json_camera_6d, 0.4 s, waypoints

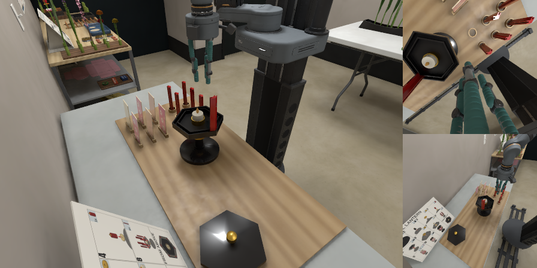R 8 -199 780, 3 78 63, -57 -50 65, 36. Base. Camera 594, -3 -77 -63
{"arm": {"position": [0.008, -0.199, 0.780], "rotation": [-0.823, 0.375, -0.427, -0.567, -0.503, 0.653], "gripper": 0.036}, "base": [0.000, 0.000, 0.000]}

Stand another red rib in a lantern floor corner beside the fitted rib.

{"arm": {"position": [0.001, -0.171, 0.905], "rotation": [-0.473, 0.569, -0.673, -0.880, -0.277, 0.385], "gripper": 0.036}, "base": [0.000, 0.000, 0.000]}
